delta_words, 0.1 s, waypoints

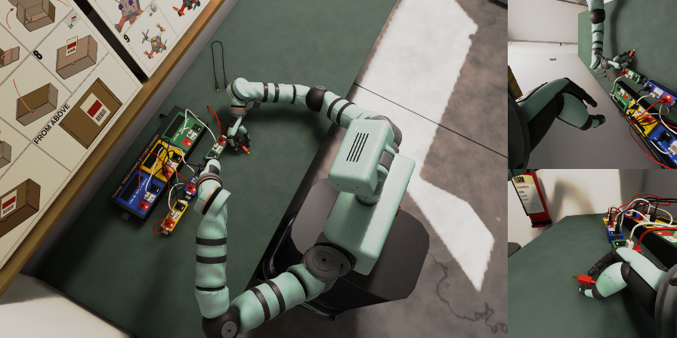R 68 1323 612, 51 66 -55, -74 0 -68, 13, tips 13 21 104, 13 58 105, 6 37 62. L -70 1041 409, -56 77 30, -47 0 -88, 10, tips 12 -24 104, 12 -56 106, 6 -37 62. Base. Camera 1333, 7 93 37, 100 -8 0

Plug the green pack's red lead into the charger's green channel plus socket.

R right 0 tipaway 0 close 8t499505500i500493500m500499499 L right 0 close 1t500501500i500500500m500500499 B500500500
